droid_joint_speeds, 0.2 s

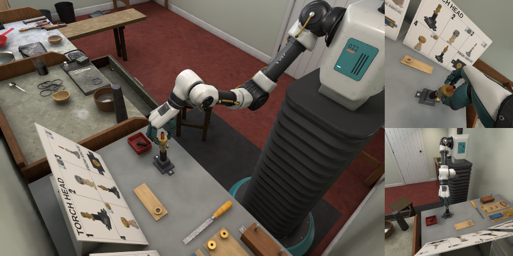R joints 26 9 93 3 -83 11, 563 -304 162, 0 1 -100, 98 -20 -1, 27, tips 16 26 124, 24 68 125, 6 68 125, -10 43 56, -22 42 51. Torso joints 435. Base. Camera 887 204 828, -47 -52 -71, -78 63 6

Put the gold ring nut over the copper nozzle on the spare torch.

[0.19, -0.52, -0.51, -1.64, -0.18, 1.81, 0.87, -0.005, -0.004, -0.004, 0.000, 0.000, 0.000, 0.000, 0.000, 0.000, 0.000, 0.000, 0.000, 0.000, 0.000, 0.000, 0.000, 0.000, 0.000, 0.00]
